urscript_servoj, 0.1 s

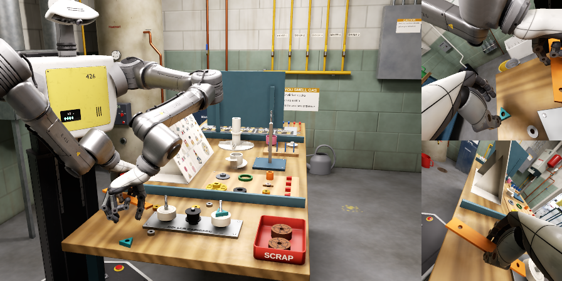R joints 98 37 -133 126 -16 -11 92, 367 11 834, -1 0 -100, -12 99 0, 23, tips 15 30 134, 26 69 135, 7 69 135, -11 47 60. L joints 84 27 -84 89 120 -56 -61, 544 -92 866, -1 0 -100, 60 80 0, 42, tips 14 -22 134, 26 -80 135, 7 -80 136, -11 -43 71. Torso joints 695. Base. Camera 1366 -557 1324, -70 67 -26, 69 72 -1
servoj([1.7177, 0.6544, -2.3133, 2.2002, -0.2740, -0.1927, 1.6142]) # right
rq_move(199) # right
set_thumb([0.015, 0.030, 0.134]) # right
set_index([0.026, 0.069, 0.135]) # right
set_middle([0.007, 0.069, 0.135]) # right
set_ring([-0.011, 0.047, 0.060]) # right
servoj([1.4632, 0.4729, -1.4615, 1.5609, 2.0945, -0.9838, -1.0708]) # left
rq_move(152) # left
set_thumb([0.014, -0.022, 0.134]) # left
set_index([0.026, -0.080, 0.135]) # left
set_middle([0.007, -0.080, 0.136]) # left
set_ring([-0.011, -0.043, 0.071]) # left
set_torso([0.695])
set_base([0.000, 0.000, 0.0000])

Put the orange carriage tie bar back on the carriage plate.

servoj([1.7081, 0.6107, -2.3166, 2.2743, -0.2072, -0.4169, 1.6966]) # right
rq_move(235) # right
set_thumb([0.015, 0.051, 0.128]) # right
set_index([0.024, 0.058, 0.132]) # right
set_middle([0.006, 0.061, 0.132]) # right
set_ring([-0.011, 0.046, 0.061]) # right
servoj([1.4404, 0.4172, -1.4555, 1.4931, 2.0823, -1.0197, -1.1350]) # left
set_index([0.026, -0.081, 0.135]) # left
set_base([0.000, 0.000, -0.0002])
